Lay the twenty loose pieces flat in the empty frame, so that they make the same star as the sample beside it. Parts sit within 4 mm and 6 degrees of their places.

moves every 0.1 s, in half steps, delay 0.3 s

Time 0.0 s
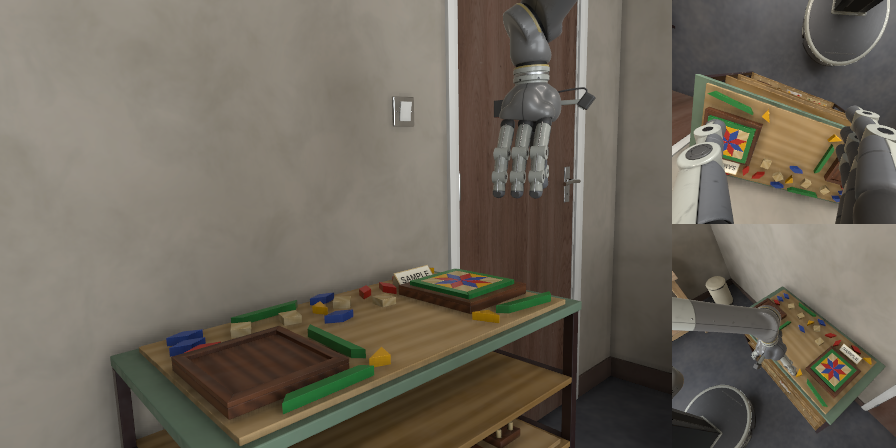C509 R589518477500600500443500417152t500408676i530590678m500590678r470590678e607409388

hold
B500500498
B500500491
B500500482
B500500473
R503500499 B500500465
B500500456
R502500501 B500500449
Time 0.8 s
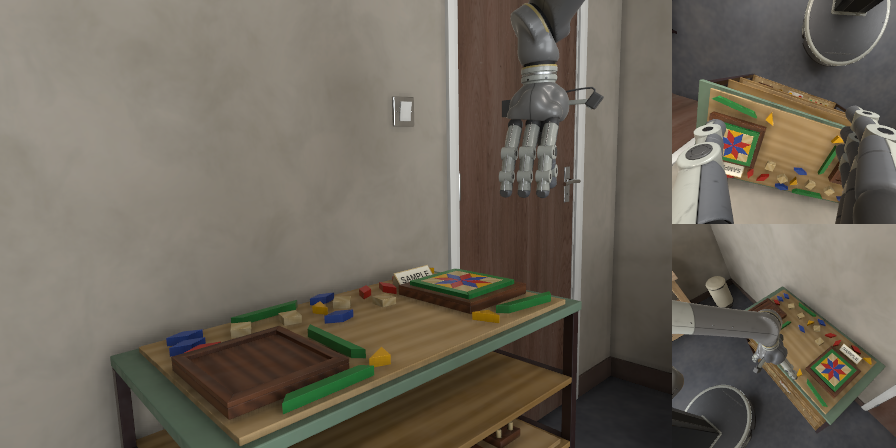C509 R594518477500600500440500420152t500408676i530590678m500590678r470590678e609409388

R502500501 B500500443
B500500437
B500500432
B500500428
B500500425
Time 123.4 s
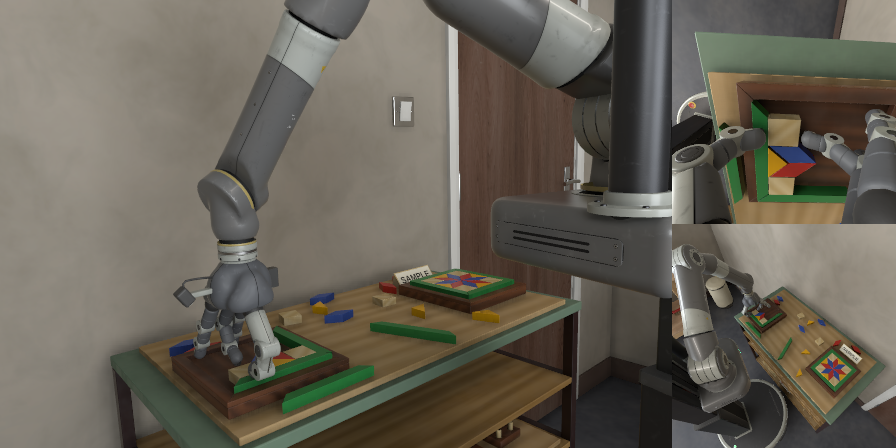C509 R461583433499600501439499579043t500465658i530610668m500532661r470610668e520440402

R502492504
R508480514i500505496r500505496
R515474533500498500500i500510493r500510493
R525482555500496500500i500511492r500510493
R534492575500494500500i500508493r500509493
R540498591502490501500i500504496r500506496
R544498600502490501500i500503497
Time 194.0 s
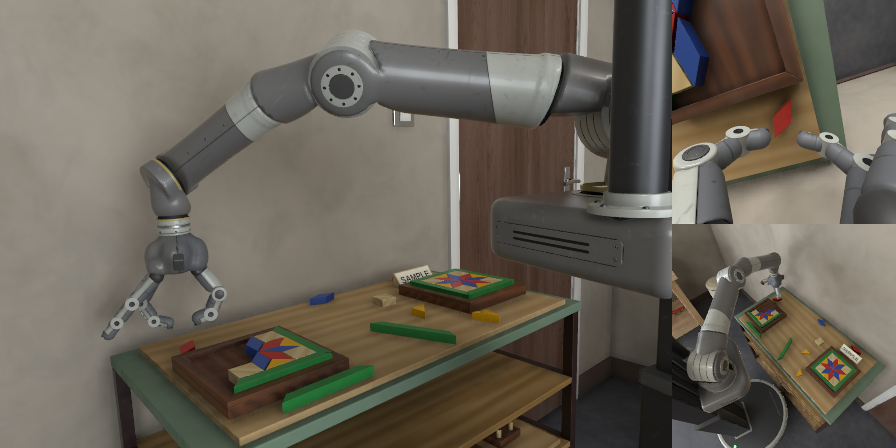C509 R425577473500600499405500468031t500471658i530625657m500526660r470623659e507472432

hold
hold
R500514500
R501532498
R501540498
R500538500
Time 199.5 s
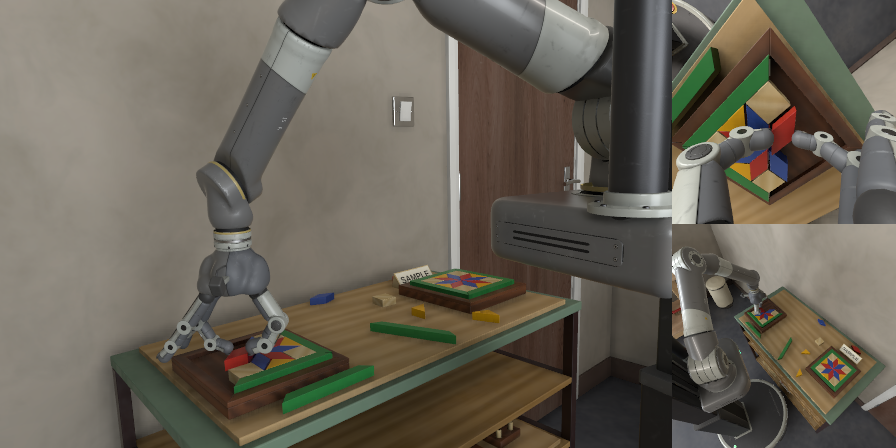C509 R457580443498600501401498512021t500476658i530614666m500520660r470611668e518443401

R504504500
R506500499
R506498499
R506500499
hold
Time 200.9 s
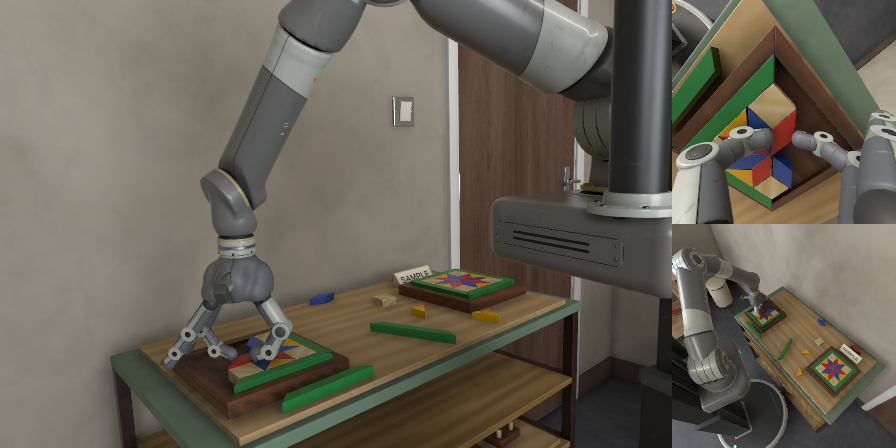C509 R458582443498600501401498512021t500475658i530614666m500520660r470611668e518444402

Rt500496500i500505496m500506500r500506496
Rt500498500i500507494r500510493
Ri500508494r500511492
Ri500506495r500508494
Rr500504496
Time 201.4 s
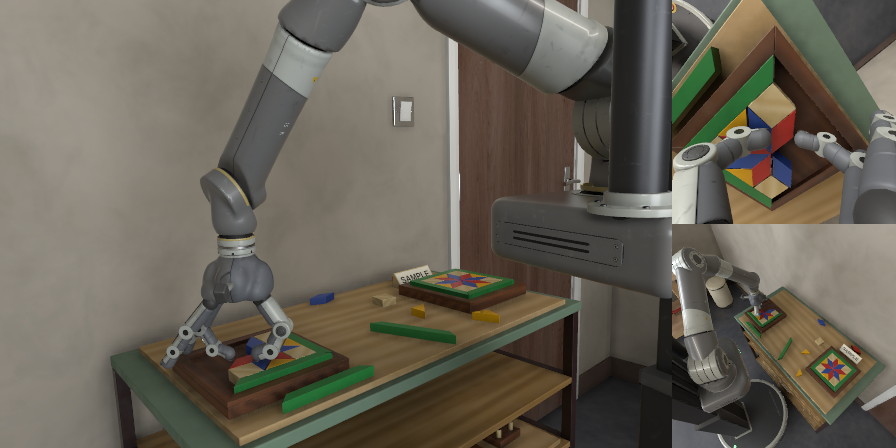C509 R458582443498600501401498512029t500472658i530615665m500524661r470612667e518444402

Ri500502498r500502498
Rr500504497
R502494504
R508480517498502499500r500503497
R516472536497506498500
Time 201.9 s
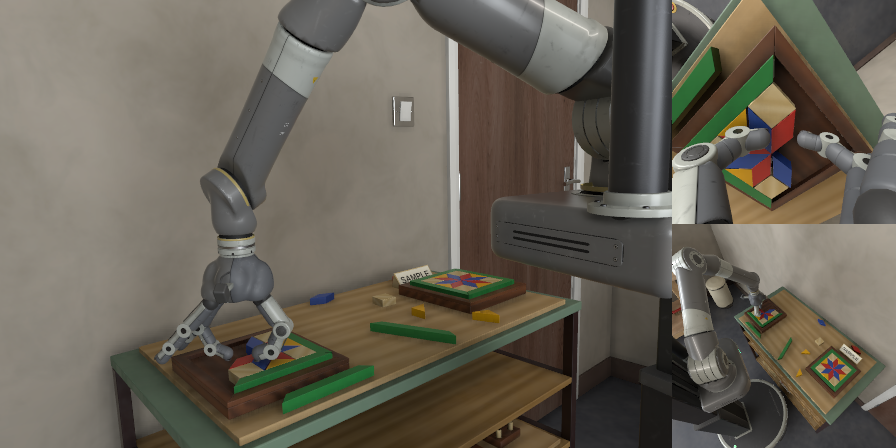C509 R458582443498600501401498512032t500471658i530624658m500527661r470621661e518444402

R525480562491514495500
R535488585484524492500
R542486603479530492500e492506589
R545480613476534492500e495510596
R548478612476536492500
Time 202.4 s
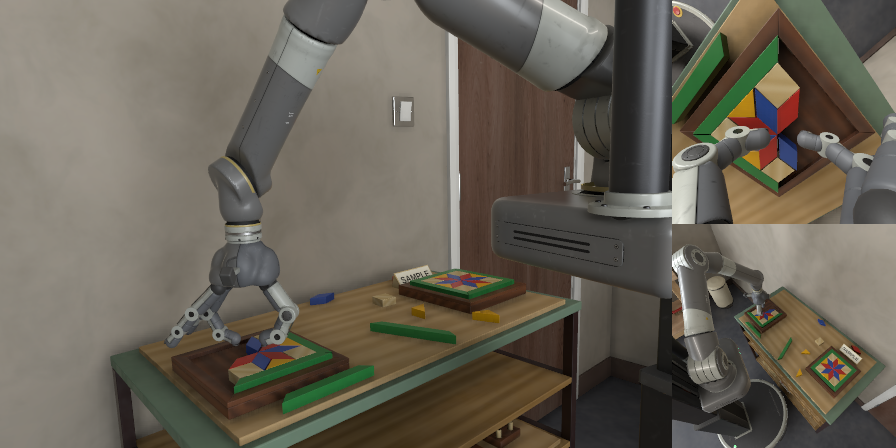C509 R462578450500600498402500518032t500471658i530624657m500527661r470625657e519441407

R545480613475536494500
R547480614476536497500
R549480615475536499500
R548480612475536499500
R548480612476538501500e529536605
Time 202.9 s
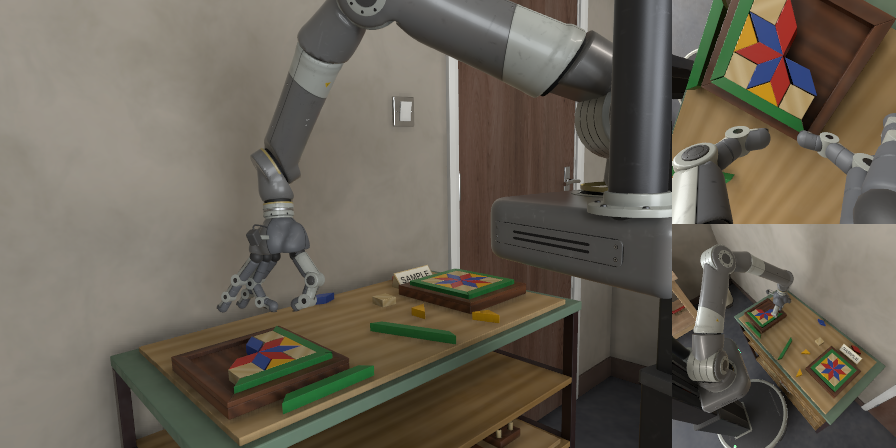C509 R475572483502597474414515549032t500471658i530624657m500527661r470625657e519445441

R549482610477538502500
R548484605479536503500
R542488592481532505500
R534496575485526505500
R522508551492514502500
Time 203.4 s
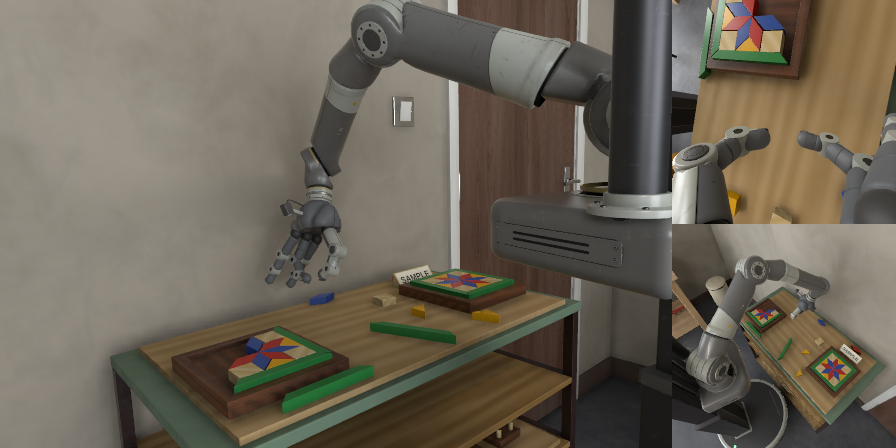C509 R487567510490589456434527570032t500471658i530624657m500527661r470625657e526452464

R513514532497506501500
R506510513
hold
hold
hold
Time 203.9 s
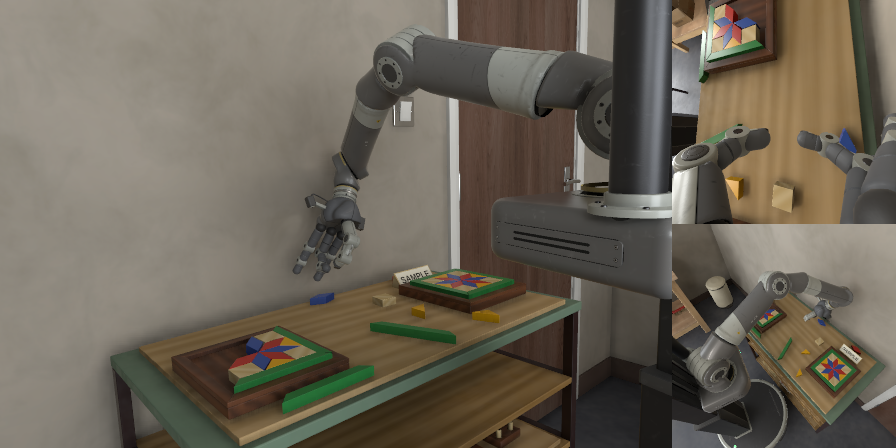C509 R495567529479583448447535577032t500471658i530624657m500527661r470625657e535461482

hold
R498524499
R498546499499500502500
R498550499e493534507
R501540498
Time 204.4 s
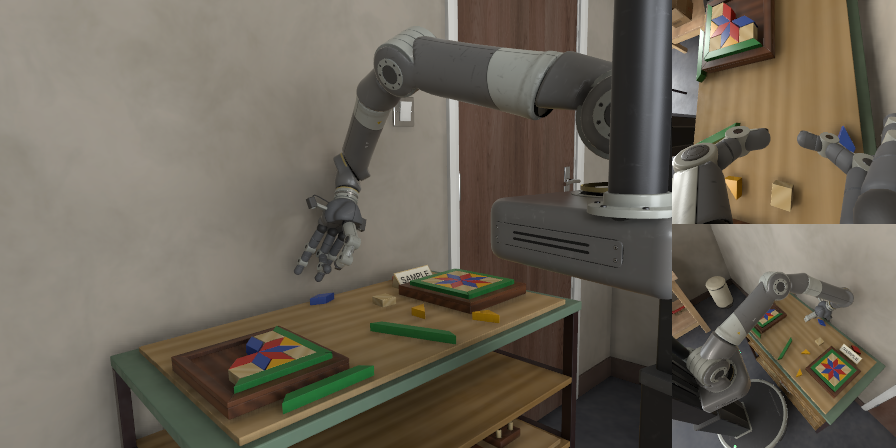C509 R495567529479583449447534578032t500471658i530624657m500527661r470625657e535461482

R507522488
R511506479
R514498473
R515498472
R512500472
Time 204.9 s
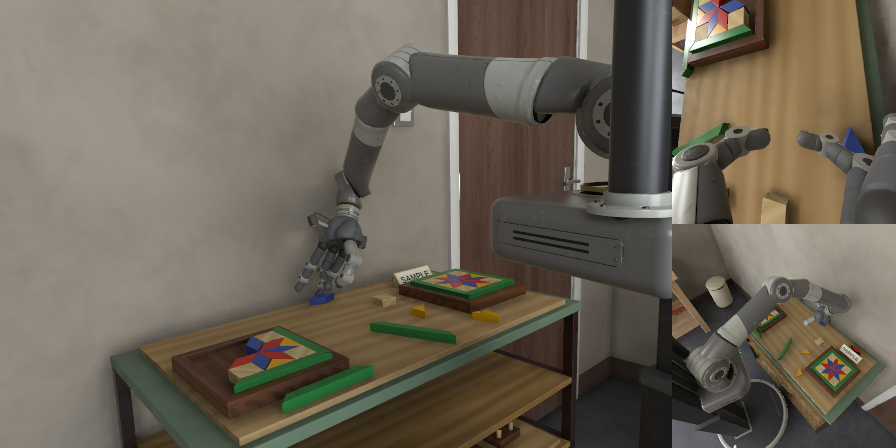C509 R496578528478583448447535577032t500471658i530624657m500527661r470625657e534468483

R510498476
R506490487
R502480501
R500470504
R501462503
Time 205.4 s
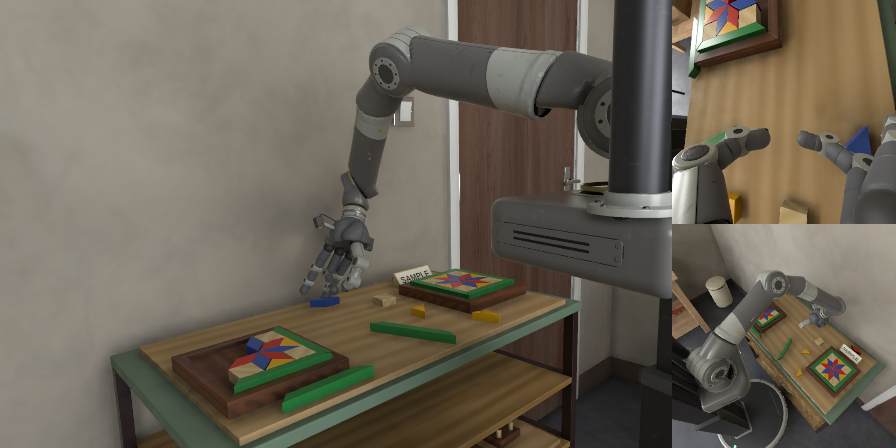C509 R499578520478583449447534578032t500471658i530624657m500527661r470625657e533461479

R500462500e500480488
R500472500
R500484500
hold
hold
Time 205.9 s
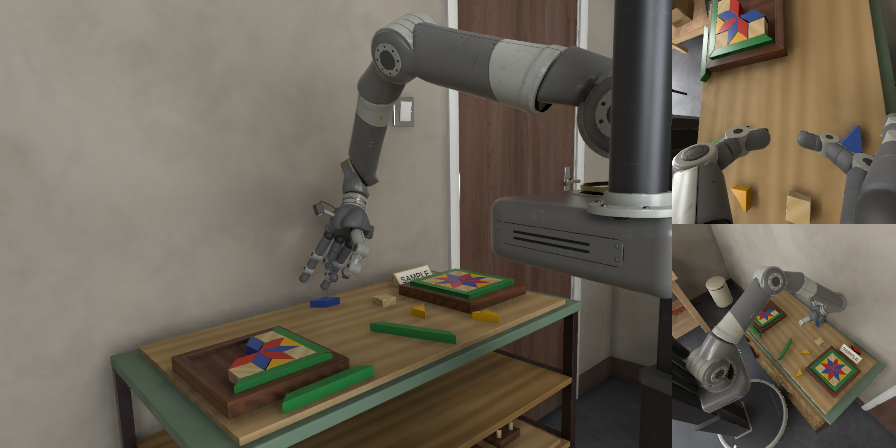C509 R499569520478583449447534578032t500471658i530624657m500527661r470625657e534456477

hold
hold
R498496503503512499500
R496494510506524499500
R496496510508538495500
R496504510509552494500
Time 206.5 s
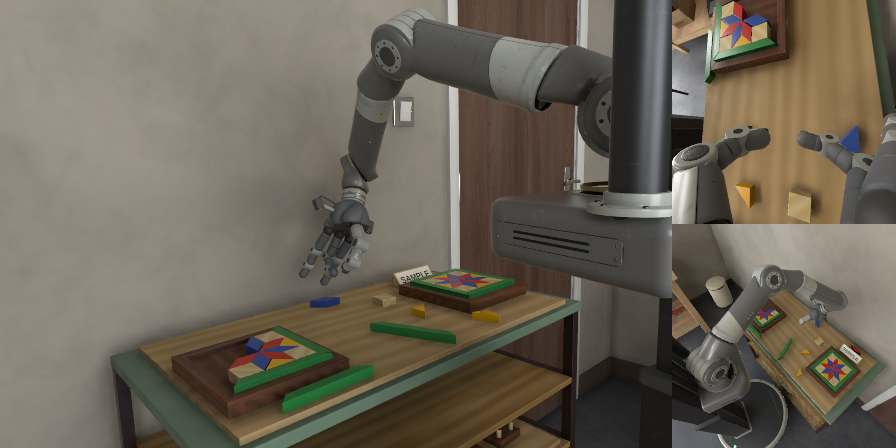C509 R499567521477583449448534578032t500471658i530624657m500527661r470625657e534454476

R495508511510564492500e476474448
R494510513511572490500e467480435
R492512514510576487500e463486427
R492512514508578486500e459496423
R492512514507578485500e455508420
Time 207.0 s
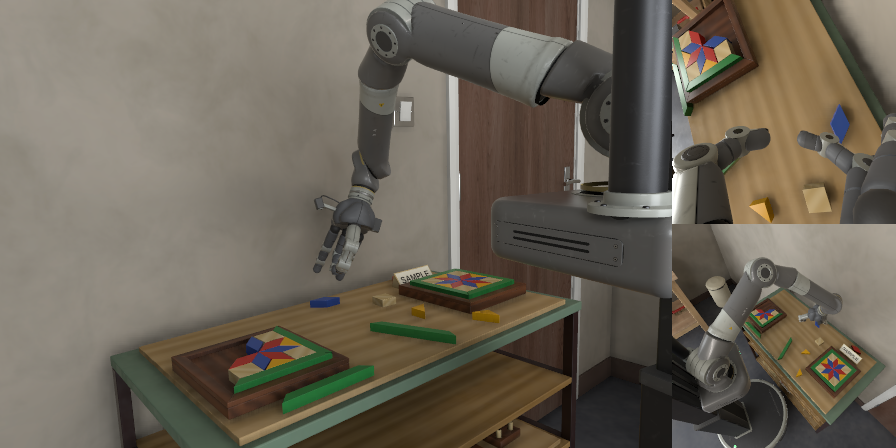C509 R498568524464587466485530594032t500471658i530624657m500527661r470625657e531448468

R490512513505576484500e453522419
R489512514502574485500e455532425
R489510514500572486500e458542432
R490510513497568486500
R487510513497566486500
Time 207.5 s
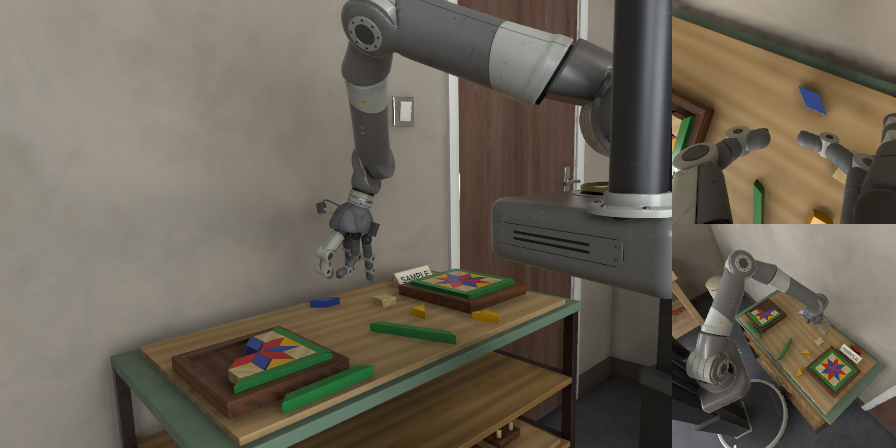C509 R496571528464593500556522580032t500471658i530624657m500527661r470625657e519449448

R489510514494568487500
R489508514492570490500e474566477
R489508517492570490500
R489510517489572491500
R490512520487576494500
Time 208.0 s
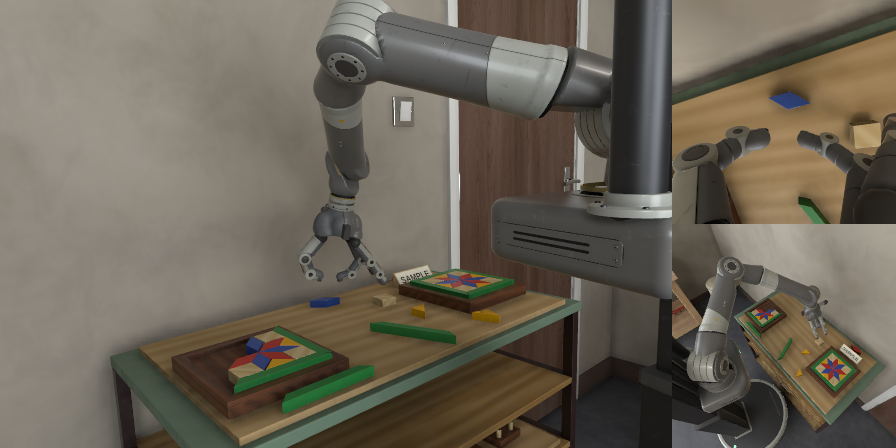C509 R493574533483597514596513526032t500471658i530624657m500527661r470625657e510463435

R492510521486576496500
R493508519487572499500e502546539
R495506516488562500500e505538538
R494504513490550501500
R494500513493536503500
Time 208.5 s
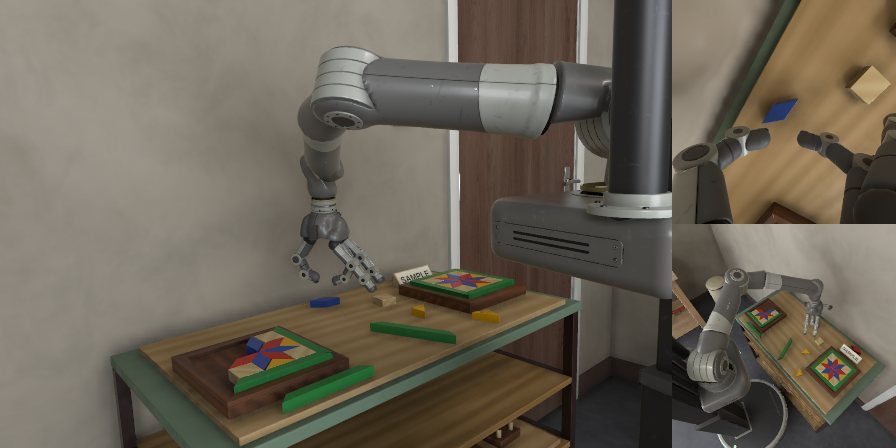C509 R491577537499600509590505456032t500471658i530624657m500527661r470625657e507479438

R495498511496524502500
hold
R500500500499502502500
hold
R502500501
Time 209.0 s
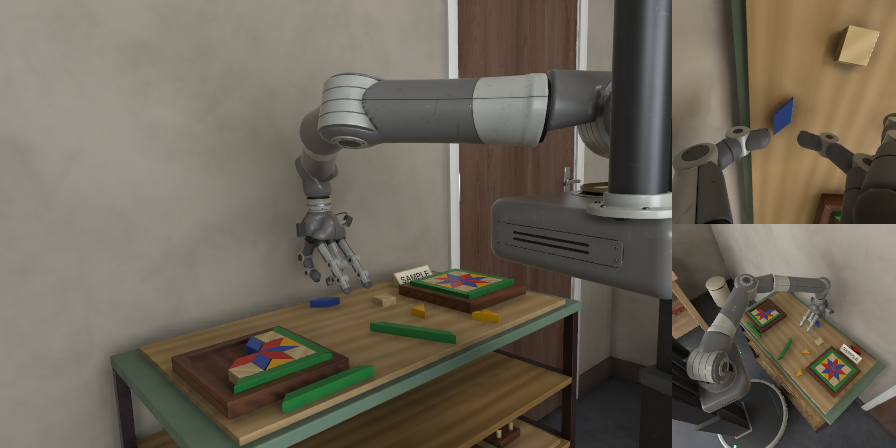C509 R489577541501600500562500422032t500471658i530624657m500527661r470625657e508485446

hold
hold
hold
R502514501
R503530502
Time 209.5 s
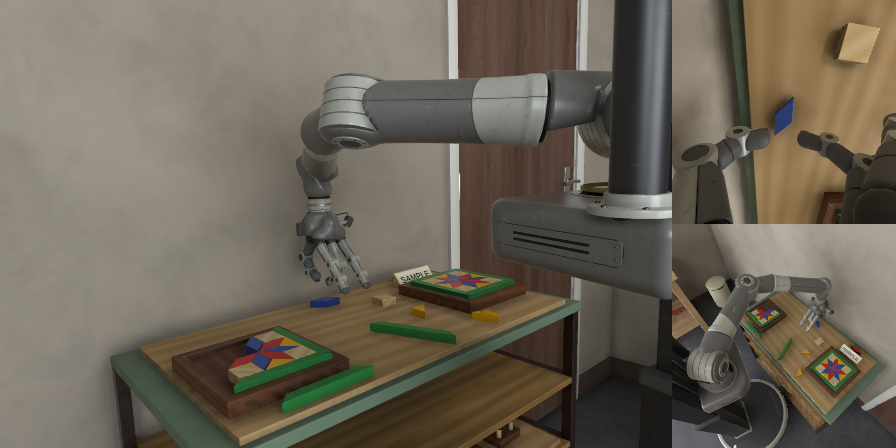C509 R489578541500600500561500421032t500471658i530624657m500527661r470625657e508485447

R504538505
R502538504
R502532501
R502524501
R502512501
